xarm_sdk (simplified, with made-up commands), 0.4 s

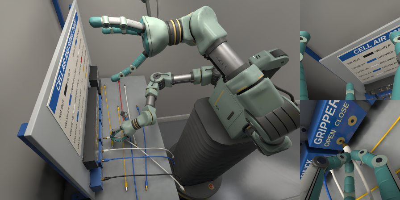R 696 -51 929, 83 2 -56, -56 -2 -83, 1, tips 0 -6 144, 9 4 146, -9 4 146. L 655 41 1535, 98 0 -17, 0 -100 0, 142, tips 0 82 147, 71 -41 147, -71 -41 147. Base. Camera 639 403 1732, -19 -65 -74, -98 20 8
right.set_servo_cartesian([695.8, -50.6, 929.3, -124.3, -0.4, -88.2])
right.set_gripper_position(6)
right.move_thumb(0.0, -5.6, 144.5)
right.move_index(9.5, 3.5, 145.9)
right.move_middle(-9.1, 3.7, 145.7)
left.set_servo_cartesian([654.9, 40.9, 1535.4, -178.9, -80.0, -1.1])
left.set_gripper_position(850)
left.move_thumb(0.0, 82.0, 146.6)
left.move_index(71.1, -41.0, 146.5)
left.move_middle(-71.1, -41.0, 146.5)
base.move(0.0, 0.0, 0.0)

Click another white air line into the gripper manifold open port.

right.set_servo_cartesian([701.2, -47.3, 929.8, -124.3, -0.4, -88.1])
right.set_gripper_position(0)
right.move_thumb(0.0, -4.4, 143.8)
right.move_index(2.3, 1.3, 142.4)
right.move_middle(-2.5, 1.5, 142.2)
left.set_servo_cartesian([655.0, 41.1, 1535.4, -178.4, -79.9, -1.5])
